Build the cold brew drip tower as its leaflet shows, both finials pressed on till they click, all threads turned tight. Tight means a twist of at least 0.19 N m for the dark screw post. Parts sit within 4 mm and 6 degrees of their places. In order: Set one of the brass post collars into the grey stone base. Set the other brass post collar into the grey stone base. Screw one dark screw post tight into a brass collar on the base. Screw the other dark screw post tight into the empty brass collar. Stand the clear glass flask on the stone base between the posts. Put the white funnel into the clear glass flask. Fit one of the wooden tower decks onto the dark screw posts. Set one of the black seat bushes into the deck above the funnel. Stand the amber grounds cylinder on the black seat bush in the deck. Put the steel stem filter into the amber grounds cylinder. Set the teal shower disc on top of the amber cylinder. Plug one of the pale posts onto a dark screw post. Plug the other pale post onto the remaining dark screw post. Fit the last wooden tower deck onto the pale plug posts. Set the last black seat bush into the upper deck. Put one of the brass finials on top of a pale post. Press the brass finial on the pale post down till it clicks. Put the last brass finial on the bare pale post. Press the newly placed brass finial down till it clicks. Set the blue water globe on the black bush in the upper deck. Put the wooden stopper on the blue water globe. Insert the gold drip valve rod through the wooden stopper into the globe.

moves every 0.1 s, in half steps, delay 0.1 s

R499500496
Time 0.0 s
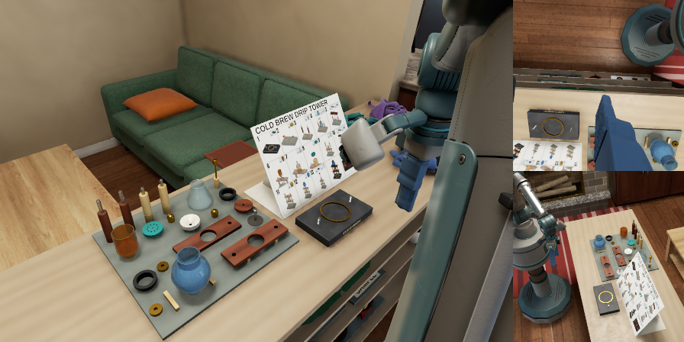C534 R568600369500600500412500453090e531494284

B502496500
B508487500
B515474500
B523461500
B528452500
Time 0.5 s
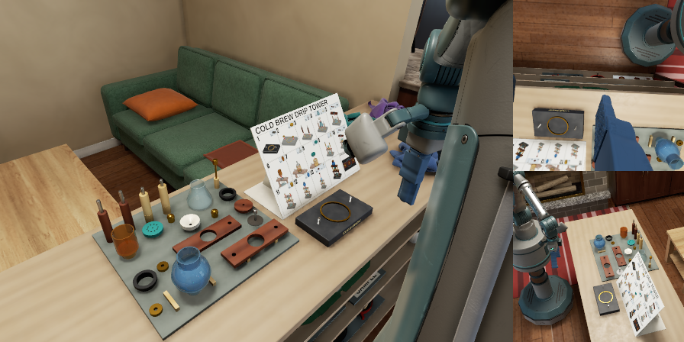C534 R571600376500600500412500453090e535495290

B531447500
B531446500
B530448501
B526455501
B520466500
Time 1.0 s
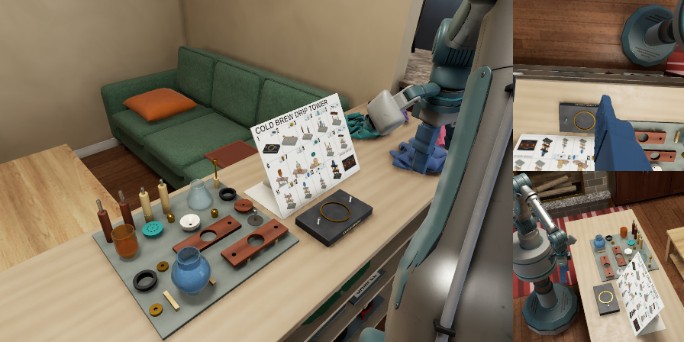C534 R588601403500600499412500452090e552497319

B513479500
hold
hold
hold
hold
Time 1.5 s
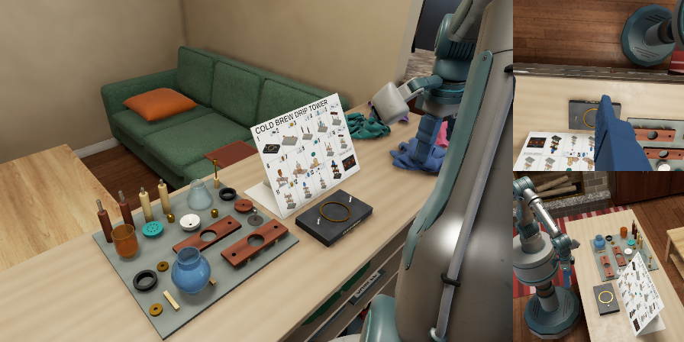C534 R591600409500600500412500452090e557496329

hold
hold
hold
R486490496500502500500
R469486495498504501460
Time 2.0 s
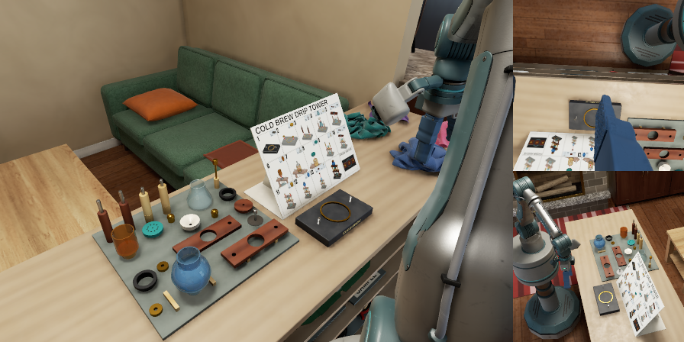C534 R591600409500600500412500453090e557496329

R436496491496508499460
R405514486493512498460
R382528485493516498460
R374532485491520499482
R371530484490524501500
